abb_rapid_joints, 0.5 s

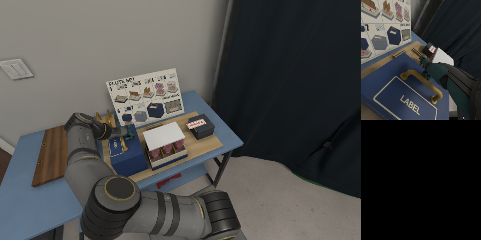R joints 104 -55 112 78 15 80 110, 488 187 977, 17 5 -98, -1 -100 -5, 0, tips 53 81 67, 19 52 79, 4 54 82. Torso joints 537. Base. Camera 13 125 1512, 64 -30 -71, -42 -91 0
MoveAbsJ [103.7,-55.0,111.7,77.5,14.9,79.7,110.0], vmax, fine, tool0;
g_MoveTo 0.0;
Set_thumb [52.8,81.1,66.8];
Set_index [19.2,52.1,78.5];
Set_middle [3.8,53.8,81.9];
Set_torso [537.0];
Set_base [0.0,0.0,0.0];

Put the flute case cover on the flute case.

MoveAbsJ [104.7,-57.3,113.0,73.6,16.2,81.4,111.7], vmax, fine, tool0;
Set_thumb [54.0,80.3,66.6];
Set_index [19.1,52.1,77.6];
Set_middle [3.8,52.9,82.0];
Set_base [0.1,-0.1,0.0];
